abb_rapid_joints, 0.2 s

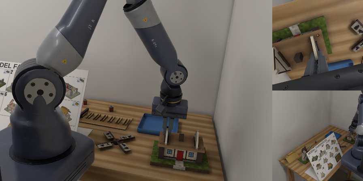R joints 49 38 106 17 31 -73, 346 -275 918, 18 3 -98, -16 99 0, 6. Torso joints 565. Base. Camera -396 -392 1305, 90 29 -32, 32 -94 6
MoveAbsJ [48.9,37.7,106.3,17.3,31.3,-72.6], vmax, fine, tool0;
g_MoveTo 5.6;
Set_torso [565.4];
Set_base [0.0,0.0,0.0];

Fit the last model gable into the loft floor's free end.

MoveAbsJ [48.9,37.9,106.3,17.4,31.2,-72.7], vmax, fine, tool0;
g_MoveTo 17.1;
Set_base [0.1,0.2,0.0];
